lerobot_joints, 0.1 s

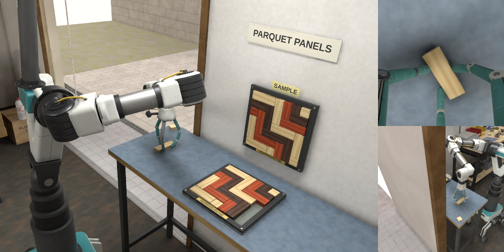R joints 112 25 -114 114 96 -69 46, 535 -14 19, 0 0 -100, 77 64 0, 46, tips 0 -29 199, 26 15 199, -25 14 199. Torso joints 266. Base. Camera -162 -1114 797, 53 71 -46, 81 -58 5
{"j1.pos": 111.9, "j2.pos": 24.7, "j3.pos": -113.9, "j4.pos": 114.1, "j5.pos": 96.1, "j6.pos": -68.7, "j7.pos": 45.6, "grip.pos": 26, "thumb_x.pos": 0.0, "thumb_y.pos": -29.1, "thumb_z.pos": 199.3, "index_x.pos": 26.5, "index_y.pos": 15.0, "index_z.pos": 199.4, "middle_x.pos": -25.1, "middle_y.pos": 14.1, "middle_z.pos": 199.2, "t1.pos": 265.6, "forward.pos": 0.0, "left.pos": 0.0, "turn_left.pos": 0.0}

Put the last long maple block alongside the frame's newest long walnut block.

{"j1.pos": 111.9, "j2.pos": 24.7, "j3.pos": -113.9, "j4.pos": 114.1, "j5.pos": 96.2, "j6.pos": -68.7, "j7.pos": 45.6, "grip.pos": 17, "thumb_x.pos": 0.0, "thumb_y.pos": -25.8, "thumb_z.pos": 198.3, "index_x.pos": 20.5, "index_y.pos": 12.0, "index_z.pos": 198.3, "middle_x.pos": -20.2, "middle_y.pos": 11.5, "middle_z.pos": 198.2, "t1.pos": 265.6, "forward.pos": 0.0, "left.pos": -0.1, "turn_left.pos": 0.0}
